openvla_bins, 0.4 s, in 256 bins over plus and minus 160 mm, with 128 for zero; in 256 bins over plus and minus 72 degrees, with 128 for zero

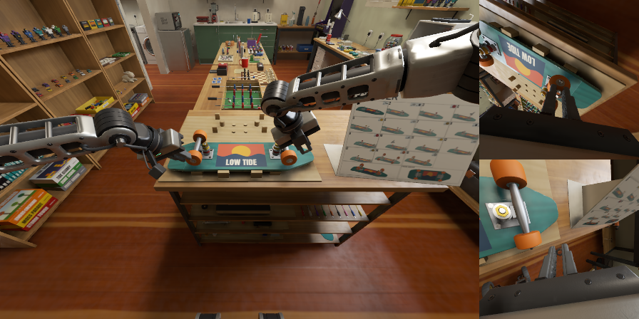R 202 -35 492, 58 47 67, 81 -44 -39, 12. L -173 -8 503, 33 25 91, -92 32 24, 12. Base. Head 0 45. Camera 474, 0 -71 -71

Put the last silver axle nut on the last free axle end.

118 133 127 98 80 66 0 128 131 128 130 128 134 0 128 128 128 128 128
